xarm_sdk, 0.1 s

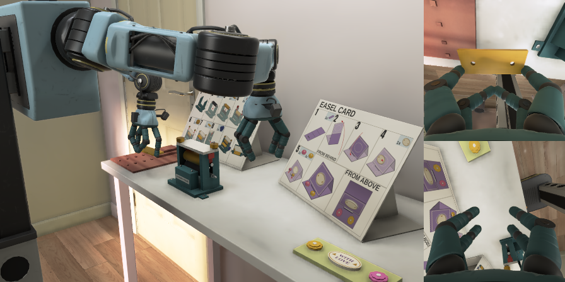R 412 -310 186, 0 0 -100, -93 36 -1, 48, tips 18 -32 131, 19 32 131, -19 32 131, -19 -32 131. L 352 184 89, -18 -1 -98, 12 -99 -1, 90, tips 19 50 130, 19 -56 131, -19 -5 124, -19 5 124. Base. Camera -228 -994 479, 57 78 -27, 80 -60 -3
right.set_servo_cartesian([412.4, -310.5, 186.4, -179.7, -0.2, -111.2])
right.set_gripper_position(366)
right.move_thumb(18.5, -32.2, 131.1)
right.move_index(18.6, 32.2, 130.8)
right.move_middle(-18.6, 31.7, 131.1)
right.move_ring(-18.6, -32.1, 130.8)
left.set_servo_cartesian([352.4, 184.1, 89.4, -179.5, 10.5, 7.1])
left.set_gripper_position(684)
left.move_thumb(19.3, 50.2, 130.5)
left.move_index(18.6, -55.9, 130.6)
left.move_middle(-18.6, -4.9, 123.9)
left.move_ring(-18.6, 5.2, 124.0)
base.move(0.0, 0.0, 0.0)

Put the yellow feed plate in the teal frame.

right.set_servo_cartesian([412.8, -310.5, 186.2, -179.7, -0.1, -111.2])
right.set_gripper_position(370)
right.move_thumb(18.5, -32.4, 131.1)
right.move_index(18.6, 32.5, 130.9)
right.move_middle(-18.6, 32.1, 131.1)
right.move_ring(-18.6, -32.5, 130.8)
left.set_servo_cartesian([334.3, 118.8, 97.1, -179.5, 10.6, 4.6])
left.set_gripper_position(571)
left.move_thumb(19.0, 10.0, 123.9)
left.move_index(18.6, 7.0, 114.9)
left.move_middle(-18.6, 14.8, 111.0)
left.move_ring(-18.6, -14.7, 111.1)
